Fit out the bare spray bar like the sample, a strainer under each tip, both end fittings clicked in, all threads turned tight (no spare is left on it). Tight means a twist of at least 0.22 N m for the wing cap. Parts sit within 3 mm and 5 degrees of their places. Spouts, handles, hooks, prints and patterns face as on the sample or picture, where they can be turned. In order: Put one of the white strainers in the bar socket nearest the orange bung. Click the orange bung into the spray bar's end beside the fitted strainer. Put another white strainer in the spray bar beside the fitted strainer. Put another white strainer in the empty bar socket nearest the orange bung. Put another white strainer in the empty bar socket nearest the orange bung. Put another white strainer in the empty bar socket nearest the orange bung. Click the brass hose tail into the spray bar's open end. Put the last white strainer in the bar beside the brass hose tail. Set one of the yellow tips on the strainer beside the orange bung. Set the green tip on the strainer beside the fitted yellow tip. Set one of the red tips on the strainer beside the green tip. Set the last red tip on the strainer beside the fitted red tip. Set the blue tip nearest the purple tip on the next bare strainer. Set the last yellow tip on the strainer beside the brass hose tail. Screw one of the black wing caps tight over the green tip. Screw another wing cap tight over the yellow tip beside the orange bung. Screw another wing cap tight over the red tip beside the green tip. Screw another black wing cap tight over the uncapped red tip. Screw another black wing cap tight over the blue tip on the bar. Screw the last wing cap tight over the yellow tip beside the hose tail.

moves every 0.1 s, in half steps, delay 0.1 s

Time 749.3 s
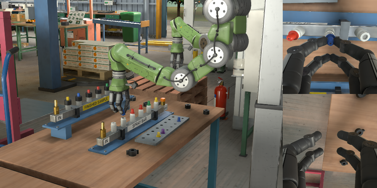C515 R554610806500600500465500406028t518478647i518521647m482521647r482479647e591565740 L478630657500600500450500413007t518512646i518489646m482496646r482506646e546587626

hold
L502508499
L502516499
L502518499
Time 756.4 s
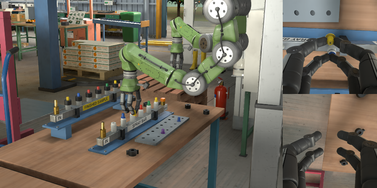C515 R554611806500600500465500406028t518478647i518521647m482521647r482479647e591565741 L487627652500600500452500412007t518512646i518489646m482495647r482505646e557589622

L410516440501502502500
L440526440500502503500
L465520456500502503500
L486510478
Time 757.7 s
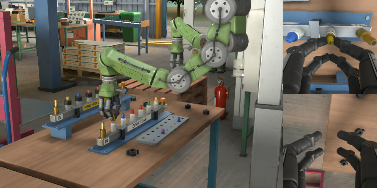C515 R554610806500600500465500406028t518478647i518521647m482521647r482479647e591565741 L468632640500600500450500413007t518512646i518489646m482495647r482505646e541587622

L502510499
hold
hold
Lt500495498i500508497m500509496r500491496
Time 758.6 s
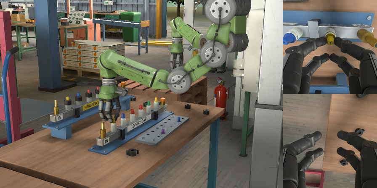C515 R554611806500600500465500406028t518478647i518521647m482521647r482479647e591565741 L468634640500600500450500413012t518514646i518486646m482492647r482508647e541587622

Lt500509500i500492500m500488499r500512499
Lt500509500i500492500m500486499r500514499
Lt500505501m500488500r500512500
hold
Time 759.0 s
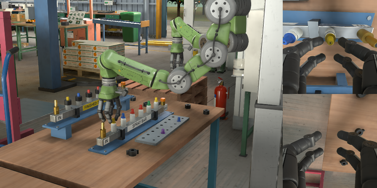C515 R554610806500600500465500406028t518478647i518521647m482521647r482479647e591565741 L468634640500600500450500413027t518523646i518480646m482482646r482518646e541587622

R500500497500498500500t500498500i500503500m500503500r500497500 L502496499t500499500
R491508492500488500500 L502488499t500499500
R477520482501472502500i500502500m500502500r500498500 L503476498
R456536471501448502500 L501468492
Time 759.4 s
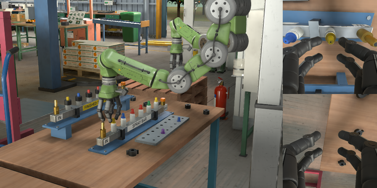C515 R552612805500600500471500404032t518476647i518524647m482524647r482476647e591565740 L468632640500600500450500413028t518522647i518478646m482478647r482522646e541587622

R438550461500426500500 L501466482
R428560454500414500500 L502468449
R426564451501410502500 L502470413
R424564449501410502500 L503470388
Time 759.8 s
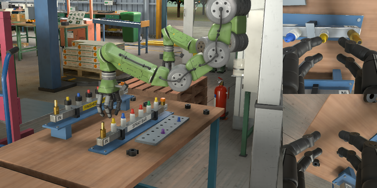C515 R539623798500600499524499403032t518476647i518524647m482524647r482476647e587569737 L468625633500600500450500413028t518522647i518478646m482478647r482522647e541585620

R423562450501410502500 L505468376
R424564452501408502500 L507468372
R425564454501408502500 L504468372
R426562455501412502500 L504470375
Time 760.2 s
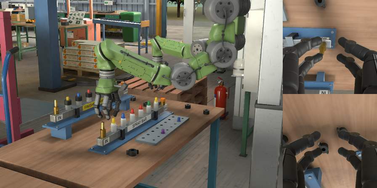C515 R521639786501600500584499446032t518476647i518524647m482524647r482476647e578572735 L469618604500600501450501413028t518522647i518478646m482478647r482522647e542580610

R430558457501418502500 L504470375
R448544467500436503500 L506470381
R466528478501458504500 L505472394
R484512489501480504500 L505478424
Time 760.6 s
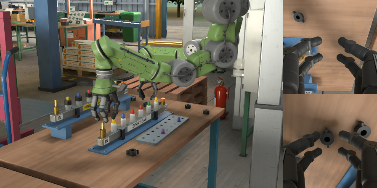C515 R510648780501600500599499487032t518476647i518524647m482524647r482476647e572572735 L469613582500600501450501413028t518522647i518478646m482478647r482522647e540576603

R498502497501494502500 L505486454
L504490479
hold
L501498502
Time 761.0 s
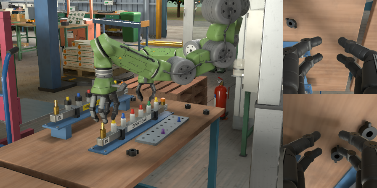C515 R509649779500600500600500493032t518476647i518524647m482524647r482476647e571573734 L470610573500600501450500413028t518522647i518478646m482478647r482522647e538573598

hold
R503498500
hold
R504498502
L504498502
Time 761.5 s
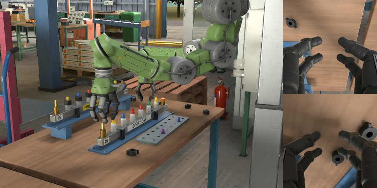C515 R509649779500600500600500492032t518476647i518524647m482524647r482476647e571573734 L470610573500600500450500413028t518522647i518478646m482478647r482522647e538573599

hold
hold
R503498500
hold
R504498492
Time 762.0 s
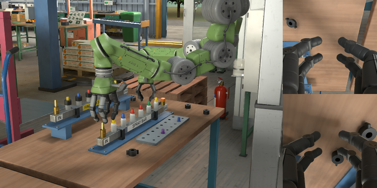C515 R509649779500600500600500492032t518476647i518524647m482524647r482476647e571573734 L470610573500600500450500413028t518522647i518478646m482478647r482522647e538573599

R506500478500504500500
R510500457500510500500
R515500434500514500500
R516500428500514500500
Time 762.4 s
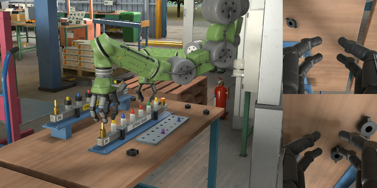C515 R510649775500600500599500489032t518476647i518524647m482524647r482476647e573574731 L470610573500600500450500413028t518522647i518478646m482478647r482522647e538573599

R514500442500512500500
R508500467
R504500489
hold
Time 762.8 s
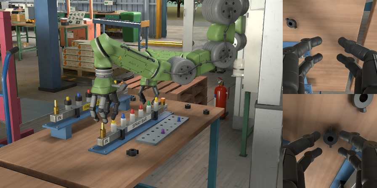C515 R512649763500600501598500481032t518476647i518524647m482524647r482476647e579578724 L470610573500600500450500413028t518522647i518478646m482478647r482522647e538573599

hold
hold
hold
R502514499t500503500i500497500m500497500r500503500
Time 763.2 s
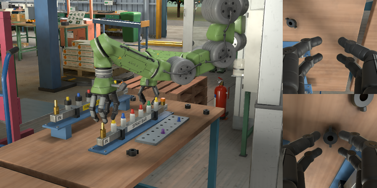C515 R512650763500600501598500481032t518476647i518524647m482524647r482476647e579578724 L470610573500600500450500413028t518522647i518478646m482478647r482522647e538573599

R502530499498502501500t500505500i500495500m500495500r500505500
R503534500t500505500i500495500m500495500r500505500
R503526500t500505500i500495500m500495500r500505500
R503514500t500505500i500495500m500495500r500505500
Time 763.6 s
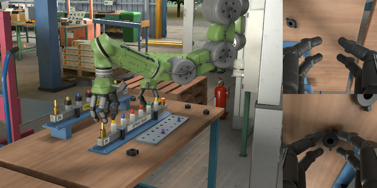C515 R512655763500600500598500480023t518481647i518519647m482519647r482480647e578579725 L470610573500600500450500413028t518522647i518478646m482478647r482522647e538573599

Rt500505500i500495500m500495500r500505500
Rt500505500i500495500m500495500r500505500
Rt500505500i500495500m500495500r500505500
Rt500500499i500494500m500499500r500505500
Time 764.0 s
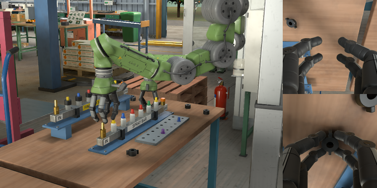C515 R512656763500600500598500480013t518486647i518515647m482515647r482485647e578579724 L470610573500600500450500413028t518522647i518478646m482478647r482522647e538573599

Rt500502499i500497499m500497499r500502499
Rt500507497i500492496m500491496r500508496
Rt500511496i500486494m500485494r500514494
Rt500513495i500483492m500483492r500517492
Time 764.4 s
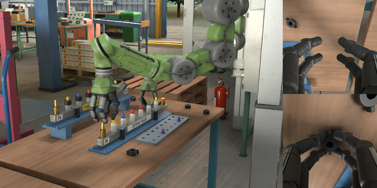C515 R512656763500600500598500480008t519488646i518512646m482513646r482488646e578579724 L470611573500600500450500413028t518522647i518478646m482478647r482522647e538573599

Ri500484493r500516493
hold
hold
R501496502
R501492502
